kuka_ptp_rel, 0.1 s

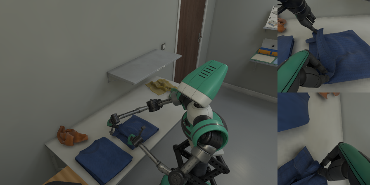R joints 65 20 -55 60 14 -100 37, 604 -273 62, -41 -44 -80, 87 -45 -20, 0, tips 16 37 126, 16 53 126, 6 45 63, -10 43 56, -22 42 51. L joints 40 18 -48 96 60 -63 22, 431 -108 62, -40 -44 -81, -78 63 5, 0, tips 14 -39 125, 16 -54 126, 6 -45 63, -10 -43 56, -22 -42 51. Torso joints 260. Base. Camera 457 976 1170, -3 -85 -53, -100 5 -2

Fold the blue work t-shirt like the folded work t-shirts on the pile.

R: PTP_REL {A1 0.58, A2 -1.42, A3 -0.54, A4 -2.50, A5 -0.68, A6 0.42, A7 0.28}
L: PTP_REL {A1 -0.20, A2 0.14, A3 0.45, A4 -0.85, A5 1.19, A6 0.22, A7 -1.05}
L: GRIP(0.2)
